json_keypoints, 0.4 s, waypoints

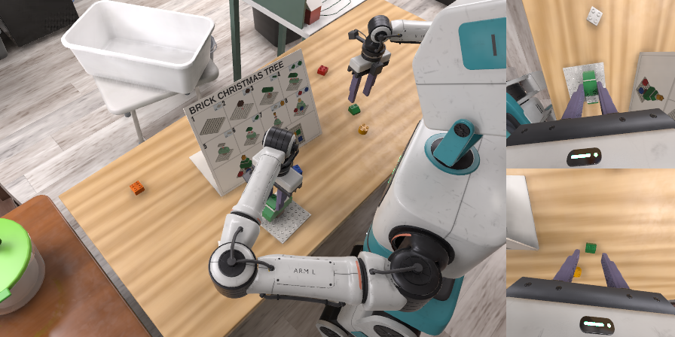R 349 -434 81, 0 0 -100, -49 -87 0, 54. L 393 89 89, 0 0 -100, 98 -22 0, 31. Base. Camera 168 575 1001, 30 -49 -82, -86 -51 0
{"right": {"points": [349.4, -434.6, 200.9, 367.4, -402.2, 80.9, 331.5, -466.7, 80.8]}, "left": {"points": [393.2, 89.3, 209.0, 418.2, 83.6, 89.0, 368.7, 94.8, 88.9]}, "base": [0.0, 0.0, 0.000]}

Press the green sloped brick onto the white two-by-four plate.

{"right": {"points": [349.3, -434.4, 200.8, 367.6, -402.3, 80.8, 331.8, -466.8, 80.7]}, "left": {"points": [392.1, 88.7, 210.2, 412.1, 84.0, 90.3, 372.3, 93.1, 90.2]}, "base": [-0.1, 0.0, 0.000]}
